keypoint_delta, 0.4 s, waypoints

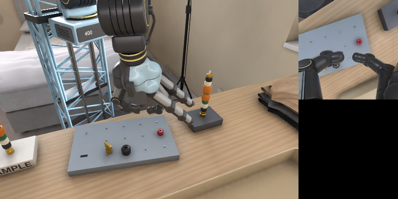R -20 347 452, 9 98 19, 98 -5 -19, 17, tips 0 -21 158, 30 125 157, 0 19 160, -30 125 157. Camera 466, -1 56 83, 100 2 0

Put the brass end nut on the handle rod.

R449528470480504457484504503t500499500i500500500m500500500r500499501
